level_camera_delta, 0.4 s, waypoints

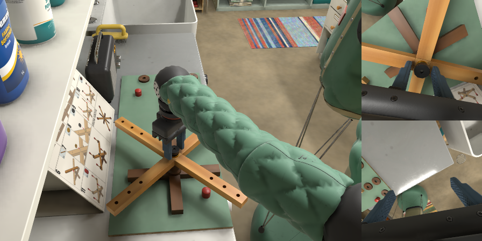R -5 499 1390, 0 100 0, 24 0 97, 110. L -13 654 634, 0 100 0, -64 0 -77, 40. Camera 769, 0 66 75, 100 -1 0

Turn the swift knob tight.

R500500500500500500500 L500500500500397501500
